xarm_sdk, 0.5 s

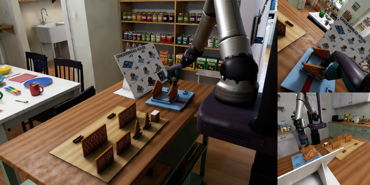R 451 -312 126, 2 1 -100, 100 1 2, 2, tips 15 38 125, 24 55 127, 7 55 125, -10 38 61, -21 39 56. Base. Camera -75 803 629, 52 -75 -41, -83 -55 -4
arm.set_servo_cartesian([451.4, -312.0, 125.8, 178.7, -0.4, 90.4])
arm.set_gripper_position(21)
arm.move_thumb(14.6, 37.6, 125.2)
arm.move_index(24.1, 54.5, 126.6)
arm.move_middle(6.8, 55.5, 125.3)
arm.move_ring(-10.0, 38.5, 60.5)
arm.move_little(-21.2, 39.2, 56.0)
base.move(0.0, 0.0, 0.0)

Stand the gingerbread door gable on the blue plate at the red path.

arm.set_servo_cartesian([452.1, -313.5, 121.4, 178.7, -1.2, 90.3])
arm.set_gripper_position(0)
arm.move_thumb(15.8, 50.0, 121.2)
arm.move_index(22.5, 47.8, 124.4)
arm.move_middle(6.0, 49.8, 123.5)
arm.move_ring(-10.2, 38.3, 60.0)
arm.move_little(-20.6, 39.3, 56.2)
base.move(0.0, 0.2, 0.0)
